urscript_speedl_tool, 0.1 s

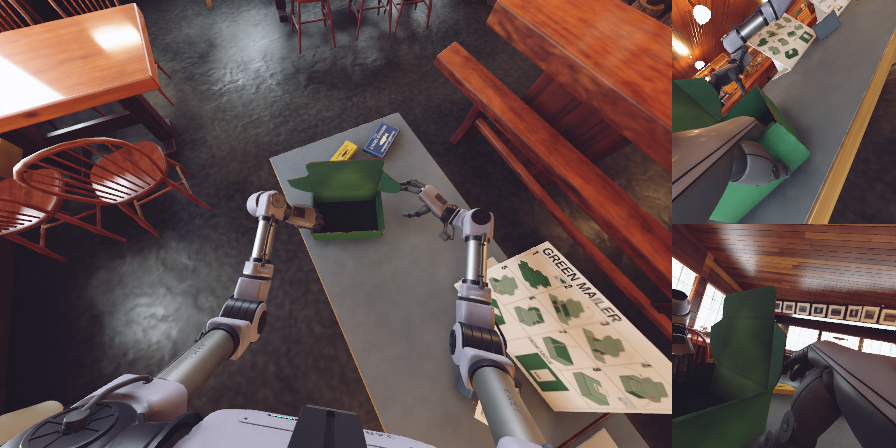R 228 684 353, -66 70 27, -33 -59 73, 80, tips 14 0 124, 25 95 125, 5 94 125, -15 95 121, -38 94 107. L -97 791 296, 13 99 6, -99 12 6, 3, tips 15 -54 122, 23 -72 125, 5 -72 124, -13 -71 121, -33 -70 109. Base. Head 8 68. Camera 1613, 0 93 37, 100 0 0

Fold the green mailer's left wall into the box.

speedl(in_tool([0.080, -0.023, 0.052, -0.46, -0.36, -0.17]), a=5) # right
rq_move(44) # right
set_thumb([0.000, 0.000, 0.000]) # right
set_index([0.000, 0.000, 0.000]) # right
set_middle([0.000, 0.000, 0.000]) # right
set_ring([0.000, 0.000, 0.000]) # right
set_little([0.000, 0.000, 0.000]) # right
speedl(in_tool([0.000, 0.000, 0.000, 0.00, 0.00, 0.00]), a=5) # left
rq_move(255) # left
set_thumb([0.000, 0.000, 0.000]) # left
set_index([0.000, 0.000, 0.000]) # left
set_middle([0.000, 0.000, 0.000]) # left
set_ring([0.000, 0.000, 0.000]) # left
set_little([0.000, 0.000, 0.000]) # left
set_base([0.000, 0.000, 0.00])
set_head([0.00, 0.00])
